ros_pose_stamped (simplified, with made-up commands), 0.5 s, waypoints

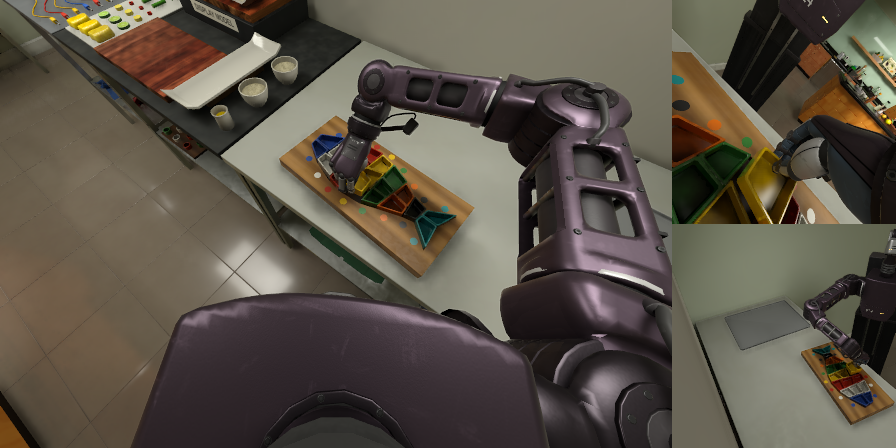R 401 1 71, -1 0 -100, -89 45 0, 0, tips 12 35 105, 20 46 105, 6 46 106, -9 36 47, -18 35 43. Base. Camera 111 5 501, 41 4 -91, 11 -99 0
pose: {position: {x: 0.4015, y: 0.0012, z: 0.0712}, orientation: {x: 0.524, y: -0.851, z: -0.001, w: 0.003}}
gripper: {position: 0.0000}
thumb: {thumb_x: 0.0119, thumb_y: 0.0349, thumb_z: 0.1049}
index: {index_x: 0.0201, index_y: 0.0457, index_z: 0.1050}
middle: {middle_x: 0.0059, middle_y: 0.0458, middle_z: 0.1058}
ring: {ring_x: -0.0089, ring_y: 0.0361, ring_z: 0.0467}
little: {little_x: -0.0182, little_y: 0.0349, little_z: 0.0427}
base: {forward: 0.0000, left: 0.0000, turn_left: 0.000}

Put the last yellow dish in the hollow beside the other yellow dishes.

pose: {position: {x: 0.4005, y: 0.0010, z: 0.0627}, orientation: {x: 0.496, y: -0.868, z: -0.003, w: -0.005}}
thumb: {thumb_x: 0.0124, thumb_y: 0.0508, thumb_z: 0.0989}
index: {index_x: 0.0180, index_y: 0.0393, index_z: 0.1023}
middle: {middle_x: 0.0050, middle_y: 0.0383, middle_z: 0.1022}
ring: {ring_x: -0.0091, ring_y: 0.0364, ring_z: 0.0463}
little: {little_x: -0.0178, little_y: 0.0349, little_z: 0.0428}
